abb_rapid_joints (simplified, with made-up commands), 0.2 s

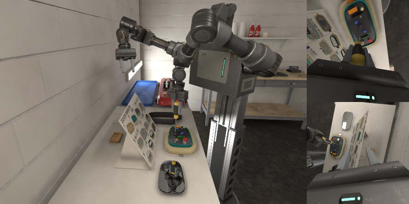R joints 118 47 -98 99 -67 31 -101, 551 -229 439, 14 51 -85, 97 -26 0, 46. L joints 119 -14 -118 116 -48 10 -127, 355 -34 221, 1 1 -100, -28 96 0, 29. Torso joints 888. Base. Camera 987 677 625, -52 -78 -35, -83 55 0
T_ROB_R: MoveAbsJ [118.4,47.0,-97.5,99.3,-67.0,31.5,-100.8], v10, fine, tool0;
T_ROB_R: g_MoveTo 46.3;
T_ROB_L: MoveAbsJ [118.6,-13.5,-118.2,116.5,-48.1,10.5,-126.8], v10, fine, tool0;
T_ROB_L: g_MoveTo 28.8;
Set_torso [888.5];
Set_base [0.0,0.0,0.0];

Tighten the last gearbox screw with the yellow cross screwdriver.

T_ROB_R: MoveAbsJ [118.4,46.9,-97.6,99.1,-67.0,31.6,-101.0], v10, fine, tool0;
T_ROB_L: MoveAbsJ [118.2,-13.5,-118.5,116.3,-47.9,10.1,-129.2], v10, fine, tool0;
T_ROB_L: g_MoveTo 0.0;
Set_base [-0.2,0.0,0.0];
